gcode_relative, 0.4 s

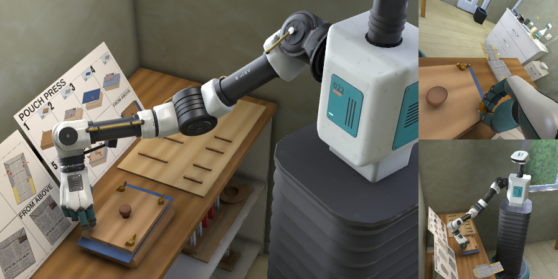R 498 -399 873, 0 0 -100, 35 94 0, 7, tips 15 34 124, 24 56 125, 6 55 125, -10 43 56, -22 42 51. Base. Camera 819 659 2001, -42 -65 -63, -83 55 -1

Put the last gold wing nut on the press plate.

G91 G1 X0.3 Y0.3 Z-9.7 A-0.1 B-0.3 C0.4 S0.0
